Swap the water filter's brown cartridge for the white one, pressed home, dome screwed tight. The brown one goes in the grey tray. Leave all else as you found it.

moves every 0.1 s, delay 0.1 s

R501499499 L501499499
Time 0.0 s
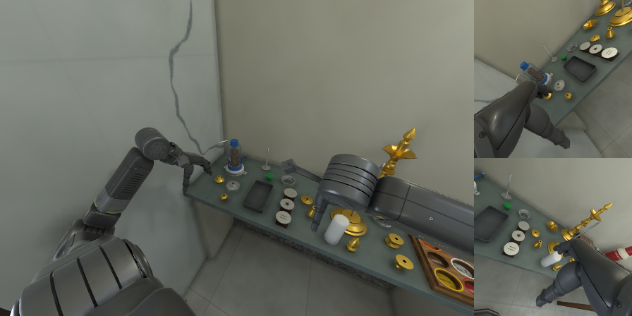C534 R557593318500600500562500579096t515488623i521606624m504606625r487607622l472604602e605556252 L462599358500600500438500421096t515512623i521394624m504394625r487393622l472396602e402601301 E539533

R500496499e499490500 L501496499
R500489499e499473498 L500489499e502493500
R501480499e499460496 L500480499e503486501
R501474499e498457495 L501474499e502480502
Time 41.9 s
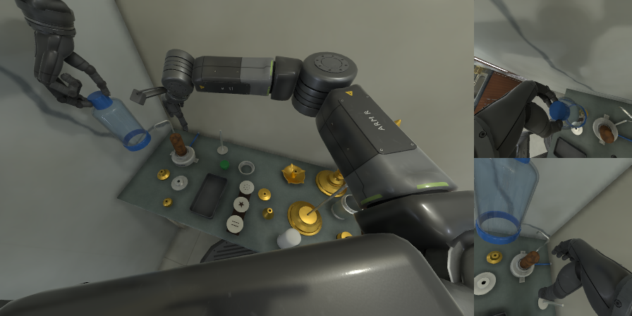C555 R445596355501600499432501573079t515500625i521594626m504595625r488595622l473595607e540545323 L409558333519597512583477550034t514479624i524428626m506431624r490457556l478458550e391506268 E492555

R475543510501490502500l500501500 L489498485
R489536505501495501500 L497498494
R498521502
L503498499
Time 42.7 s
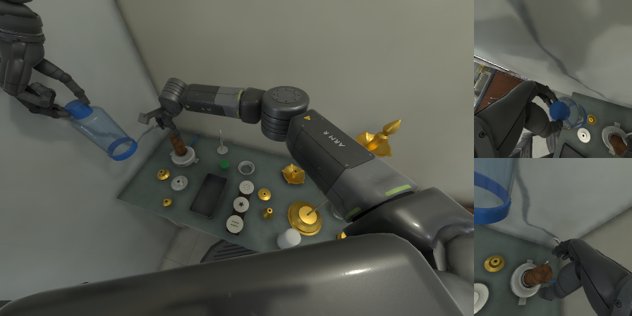C555 R433614360500600500421500561079t515500625i521594626m504595625r488595622l473596607e526558319 L403558325519597512582477552034t515479624i524428626m506431624r490457556l478458550e385507261 E492555

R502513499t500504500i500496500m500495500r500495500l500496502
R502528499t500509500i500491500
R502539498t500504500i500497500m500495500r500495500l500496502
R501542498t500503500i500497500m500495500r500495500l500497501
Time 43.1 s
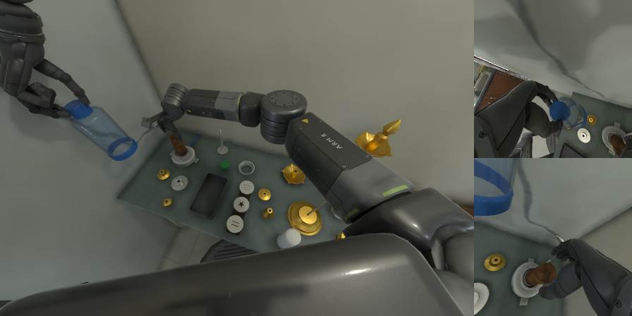C555 R433620360500600500421500561071t515504625i521589626m504591625r488591622l472593608e526561318 L403558325519597512582477552035t515479624i524428626m506431624r490457556l478458550e386507261 E492555

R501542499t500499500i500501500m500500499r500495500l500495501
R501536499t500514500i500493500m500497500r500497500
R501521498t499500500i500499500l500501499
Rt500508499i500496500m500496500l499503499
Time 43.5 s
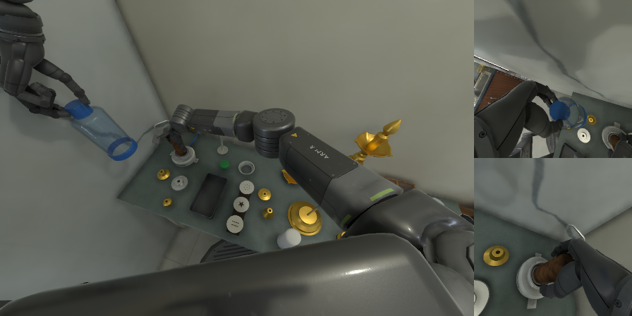C555 R433637360500600500421500561063t515509625i521586626m504588625r488586622l473585610e523570315 L403558325519597512582477552035t515479624i524428626m506431624r490457556l478458550e386507261 E492555

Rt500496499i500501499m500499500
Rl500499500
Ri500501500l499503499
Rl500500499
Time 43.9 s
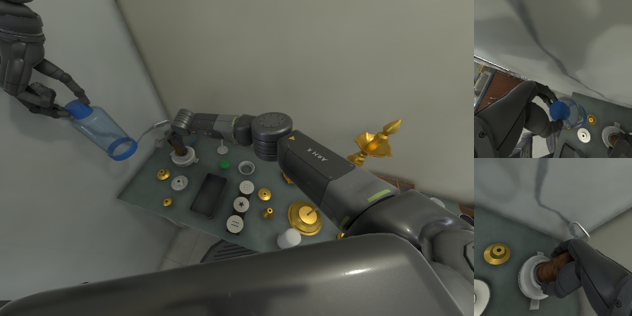C555 R433640360500600500421500561059t515511624i521584625m504585625r488586622l473583611e522572314 L403558325519597512582477552035t515479624i524428626m506431624r490457556l478458550e386507261 E492555

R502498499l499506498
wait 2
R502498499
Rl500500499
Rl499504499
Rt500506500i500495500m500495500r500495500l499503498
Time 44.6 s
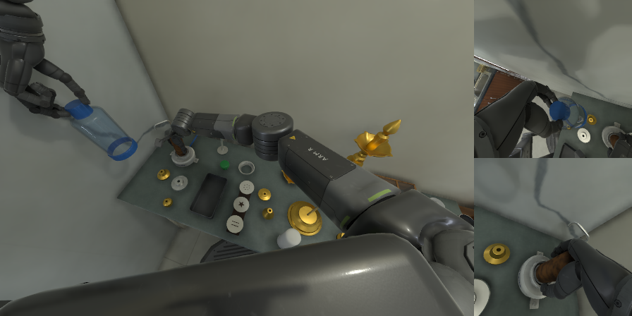C555 R433639360500600500421500561061t515509624i521585625m504585625r488586622l474582611e523571314 L403558325519597512582477552035t515479624i524428626m506431624r490457556l478458550e386507261 E492555

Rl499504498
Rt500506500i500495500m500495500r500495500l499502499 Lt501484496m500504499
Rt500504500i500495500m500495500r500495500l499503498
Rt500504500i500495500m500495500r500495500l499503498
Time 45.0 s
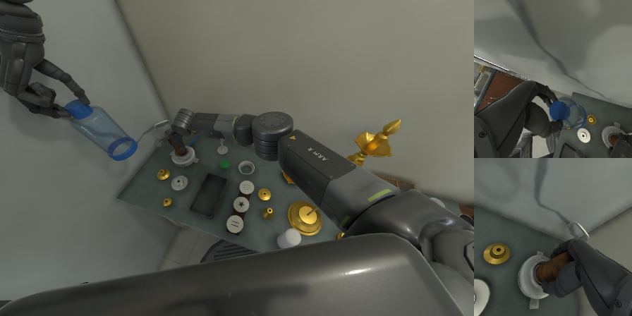C555 R433639360500600500421500561049t515515624i521579626m504579625r488580622l474583611e523571314 L403558325519597512582477552034t515479624i524428626m506431625r490457556l478458550e386507261 E492555

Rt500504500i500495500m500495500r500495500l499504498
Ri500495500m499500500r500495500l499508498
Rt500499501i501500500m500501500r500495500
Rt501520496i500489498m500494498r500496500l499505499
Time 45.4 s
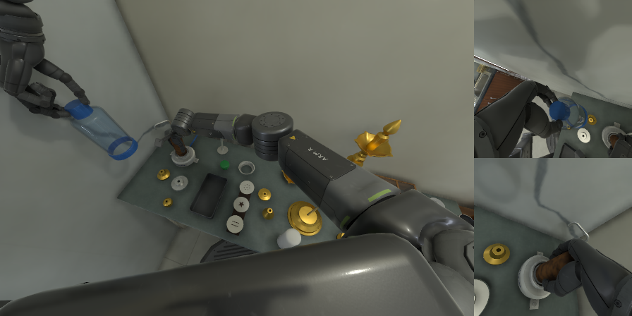C555 R433639360500600500421500561043t515518624i521575626m504577626r488573622l473587610e523571314 L403558325519597512582477552034t514479624i524428626m506431625r490457556l478458550e386507261 E492555

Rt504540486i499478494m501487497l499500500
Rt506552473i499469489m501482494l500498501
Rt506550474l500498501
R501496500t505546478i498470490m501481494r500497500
